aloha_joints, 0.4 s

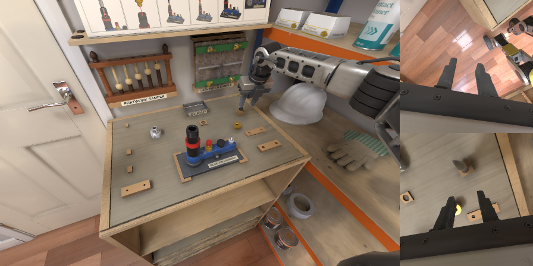R joints 85 41 -88 59 -97 75 23, 612 -335 107, 22 -1 -98, -7 -100 -1, 39. L joints 125 79 -105 128 107 -101 4, 310 309 239, 0 0 -100, -71 -70 0, 35. Torso joints 473. Base. Head -13 44. Camera 119 -19 470, 70 -16 -69, -23 -97 0
[2.185, 1.386, -1.833, 2.236, 1.870, -1.767, 0.075, 0.32, 1.485, 0.716, -1.538, 1.031, -1.695, 1.309, 0.399, 0.36, 0.473, 0.000, 0.000, 0.000, -0.229, 0.768]

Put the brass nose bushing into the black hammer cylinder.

[2.186, 1.386, -1.832, 2.238, 1.870, -1.767, 0.077, 0.32, 1.450, 0.624, -1.590, 1.001, -1.610, 1.423, 0.269, 0.38, 0.473, 0.000, 0.000, 0.000, -0.229, 0.768]
